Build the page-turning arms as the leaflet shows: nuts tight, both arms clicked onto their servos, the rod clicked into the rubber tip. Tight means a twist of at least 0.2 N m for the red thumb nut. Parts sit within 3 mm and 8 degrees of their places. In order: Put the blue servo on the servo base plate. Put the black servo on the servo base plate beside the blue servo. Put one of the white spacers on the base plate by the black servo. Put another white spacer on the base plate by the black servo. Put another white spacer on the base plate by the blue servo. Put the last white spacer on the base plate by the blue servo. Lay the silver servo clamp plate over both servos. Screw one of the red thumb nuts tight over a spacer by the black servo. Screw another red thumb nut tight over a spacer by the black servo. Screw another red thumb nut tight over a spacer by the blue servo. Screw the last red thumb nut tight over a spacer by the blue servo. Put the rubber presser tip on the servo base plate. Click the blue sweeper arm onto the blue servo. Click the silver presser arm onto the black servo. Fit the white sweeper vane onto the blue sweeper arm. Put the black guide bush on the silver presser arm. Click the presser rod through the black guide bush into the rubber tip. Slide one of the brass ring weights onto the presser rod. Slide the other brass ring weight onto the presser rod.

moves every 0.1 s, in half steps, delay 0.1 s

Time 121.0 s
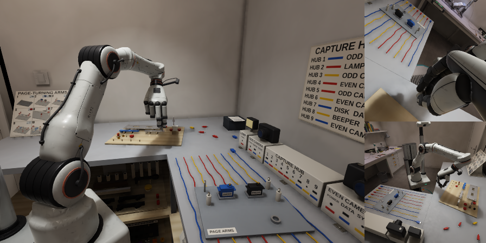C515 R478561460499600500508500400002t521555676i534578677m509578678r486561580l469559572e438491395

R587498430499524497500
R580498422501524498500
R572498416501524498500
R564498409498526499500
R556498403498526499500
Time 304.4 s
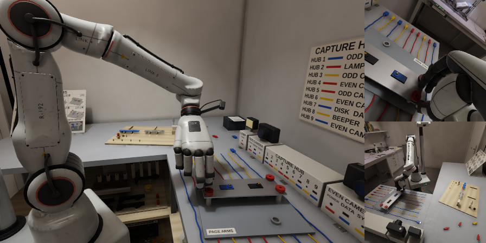C515 R515577369503600500507500400027t518540677i533588677m509589677r486557594l470555584e424475350

R550498499t505504500i500501501
R536498518t505507499
R513502540m501504502
R479500532t500501500m500501501
R451500508t499499500
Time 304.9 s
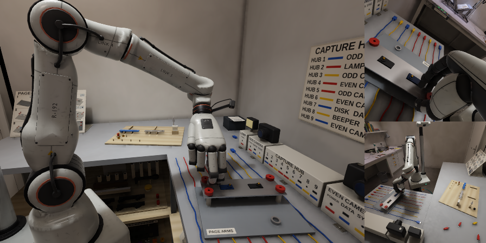C515 R523577374503600499506499400026t522544676i533590678m509594679r486557594l470555584e433476355

R434502498m499494498
R437502495m499491497
R465502476i499494498
R503500459i499492498m500499500
R530498473i500498499m500501500
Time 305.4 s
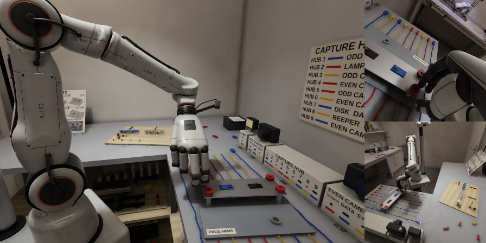C515 R512577371504600500507499400025t522543676i534590678m509589677r486557594l470555584e423475349

R542498497
R548498502i500502500
R550498499t505504500
R536498518t505507499m501502501
R515500541m501504502
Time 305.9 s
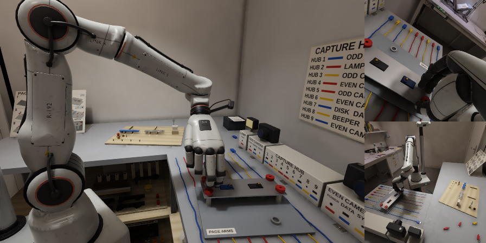C515 R523577369502600500506499400027t521541677i534590677m509589677r486557594l470555584e430476353

R479500532t500501500m500501501
R451500508t499499500
R434502498m499494498
R437502495m499491497
R465502476i499494499
